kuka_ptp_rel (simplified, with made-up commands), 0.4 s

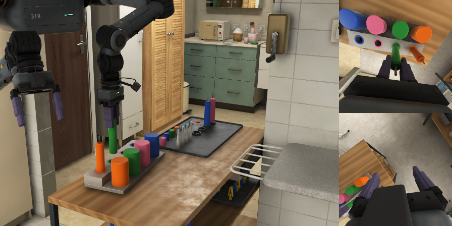R joints 7 10 -3 120 16 -101 -2, 507 -302 294, 44 -10 -89, -15 -99 3, 94. L joints 85 9 -110 94 -70 -6 17, 411 5 189, -1 0 -100, 38 -92 0, 27. Torso joints 757. Camera 1458 -793 619, -67 69 -29, 72 70 1

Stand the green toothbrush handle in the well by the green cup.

L: PTP_REL {A1 -0.95, A2 -0.69, A3 -0.41, A4 -1.49, A5 0.59, A6 -0.38, A7 -0.20}
L: GRIP(0.1)
